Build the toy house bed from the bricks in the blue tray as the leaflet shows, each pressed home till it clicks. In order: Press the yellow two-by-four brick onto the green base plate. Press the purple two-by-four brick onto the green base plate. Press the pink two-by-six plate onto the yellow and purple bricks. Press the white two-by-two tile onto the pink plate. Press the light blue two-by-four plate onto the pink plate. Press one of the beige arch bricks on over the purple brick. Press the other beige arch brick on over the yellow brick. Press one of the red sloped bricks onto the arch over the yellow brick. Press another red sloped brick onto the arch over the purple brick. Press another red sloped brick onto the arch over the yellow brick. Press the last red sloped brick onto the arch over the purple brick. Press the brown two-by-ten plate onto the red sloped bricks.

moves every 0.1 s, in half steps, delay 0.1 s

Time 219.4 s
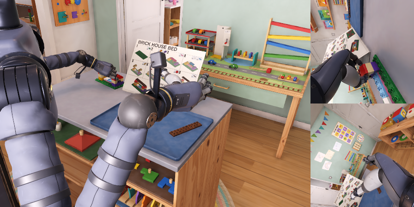C528 R519560406500497600598519501096t515488623i521606624m504606625r487607622l472604602e457622327 L443645600553564556427501568014t513474624i515433625m507455562r490457556l478458551e351606533

L500506503
L500502503
L499502502
hold
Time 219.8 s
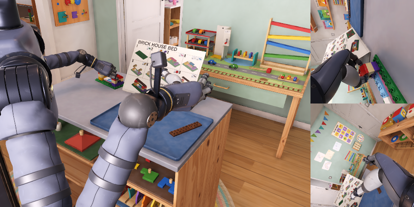C528 R519561406500497600598519501096t515488623i521606624m504606625r487607622l472604602e457622327 L443645600553564556427500569015t514474624i515433625m507455562r490457556l478458551e351605534

hold
L499500502t504482495i503517495
Lt501494499i501506499
L502498501t500501500i500499500
L502494501t500502500i500498500
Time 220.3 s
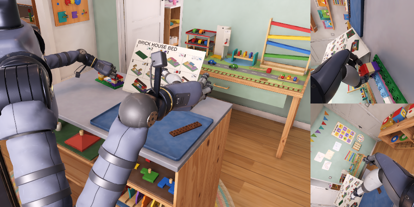C528 R519560406500497600598519501096t515488623i521606624m504606625r487607622l472604602e458622327 L443645601552565555427500569015t515474624i515433625m507455562r490457556l478458551e351605534

L500482500t500503500i500497500
L500468500t500504500i500497500
L500462500t500507500i500493500m500501505r500502504l500502504
L500464500m500502507r500501504l500501503
